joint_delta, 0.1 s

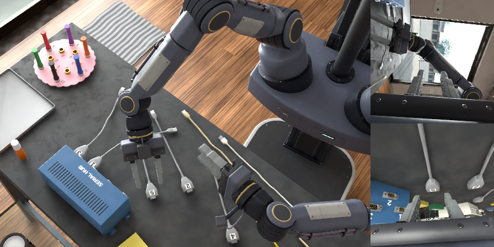R joints 5 46 -31 89 70 49 -124, 590 -293 896, 50 51 -71, -71 70 0, 49. L joints 15 95 89 65 -25 58 -165, 532 -166 1087, -27 -96 0, 0 0 100, 33. Torso joints 527. Camera 1014 62 2070, -46 -27 -85, -53 85 2

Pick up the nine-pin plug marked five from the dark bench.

R503508505496496505490500
